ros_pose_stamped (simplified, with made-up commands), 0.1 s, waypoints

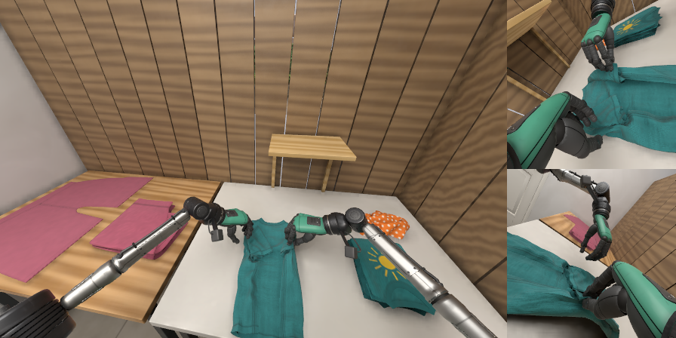R 511 -53 879, 5 38 -93, 14 91 38, 0, tips 15 37 125, 21 50 126, 6 50 126, -13 47 122, -28 49 109. L 503 118 880, 3 -10 -99, -63 77 -10, 24, tips 16 -27 125, 21 -66 125, 4 -66 125, -13 -67 122, -28 -69 109. Base. Camera 118 14 1392, 85 13 -50, 15 -99 -1
right_pose: {position: {x: 0.5113, y: -0.0532, z: 0.8785}, orientation: {x: 0.074, y: 0.978, z: 0.193, w: 0.011}}
right_gripper: {position: 0.0000}
right_thumb: {thumb_x: 0.0152, thumb_y: 0.0369, thumb_z: 0.1253}
right_index: {index_x: 0.0211, index_y: 0.0503, index_z: 0.1256}
right_middle: {middle_x: 0.0057, middle_y: 0.0500, middle_z: 0.1262}
right_ring: {ring_x: -0.0128, ring_y: 0.0474, ring_z: 0.1217}
right_little: {little_x: -0.0275, little_y: 0.0490, little_z: 0.1091}
left_pose: {position: {x: 0.5026, y: 0.1180, z: 0.8800}, orientation: {x: 0.336, y: -0.940, z: 0.052, w: 0.001}}
left_gripper: {position: 0.0240}
left_thumb: {thumb_x: 0.0155, thumb_y: -0.0273, thumb_z: 0.1246}
left_index: {index_x: 0.0208, index_y: -0.0664, index_z: 0.1254}
left_middle: {middle_x: 0.0037, middle_y: -0.0662, middle_z: 0.1250}
left_ring: {ring_x: -0.0127, ring_y: -0.0669, ring_z: 0.1217}
left_little: {little_x: -0.0277, little_y: -0.0692, little_z: 0.1092}
base: {forward: 0.0000, left: 0.0000, turn_left: 0.000}

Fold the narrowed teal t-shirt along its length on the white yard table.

right_pose: {position: {x: 0.5119, y: -0.0524, z: 0.8786}, orientation: {x: 0.074, y: 0.978, z: 0.193, w: 0.011}}
right_thumb: {thumb_x: 0.0209, thumb_y: 0.0786, thumb_z: 0.1027}
right_index: {index_x: 0.0184, index_y: 0.0263, index_z: 0.1137}
right_middle: {middle_x: 0.0049, middle_y: 0.0377, middle_z: 0.1191}
right_ring: {ring_x: -0.0127, ring_y: 0.0477, ring_z: 0.1216}
right_little: {little_x: -0.0270, little_y: 0.0492, little_z: 0.1090}
left_pose: {position: {x: 0.4934, y: 0.1115, z: 0.8800}, orientation: {x: 0.329, y: -0.943, z: 0.055, w: -0.001}}
left_gripper: {position: 0.0298}
left_thumb: {thumb_x: 0.0145, thumb_y: -0.0244, thumb_z: 0.1245}
left_index: {index_x: 0.0208, index_y: -0.0694, index_z: 0.1254}
left_middle: {middle_x: 0.0037, middle_y: -0.0691, middle_z: 0.1250}
left_ring: {ring_x: -0.0127, ring_y: -0.0699, ring_z: 0.1217}
left_little: {little_x: -0.0277, little_y: -0.0722, little_z: 0.1092}
